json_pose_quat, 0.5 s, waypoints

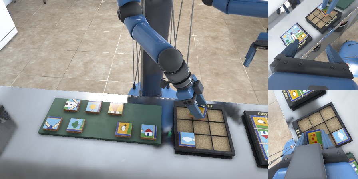R 524 -55 74, 36 47 -81, 79 -61 0, 54. L 452 212 154, 50 -57 -66, -87 -33 -37, 94. Base. Camera 890 -389 642, -67 17 -73, 26 97 -1
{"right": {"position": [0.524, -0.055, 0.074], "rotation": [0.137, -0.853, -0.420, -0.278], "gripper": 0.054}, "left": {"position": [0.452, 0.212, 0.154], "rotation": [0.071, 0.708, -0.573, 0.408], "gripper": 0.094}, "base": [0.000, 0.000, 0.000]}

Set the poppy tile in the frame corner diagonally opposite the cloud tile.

{"right": {"position": [0.534, 0.020, 0.060], "rotation": [0.175, -0.787, -0.532, -0.257], "gripper": 0.047}}
